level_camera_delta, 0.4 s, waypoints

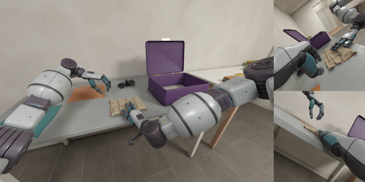R -28 477 469, -22 85 47, -29 -52 80, 35, tips 72 128 91, 38 177 119, 6 190 126. L -232 321 622, 34 94 8, -92 35 -20, 28, tips 21 -34 153, 29 -82 154, 6 -83 155. Base. Head -16 28. Camera 1215, 0 47 88, 100 0 0

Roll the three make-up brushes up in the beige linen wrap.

R496502509500500500501t500500501i500500500m500500499 L500500500500500500501t500500500i500500500m500501500
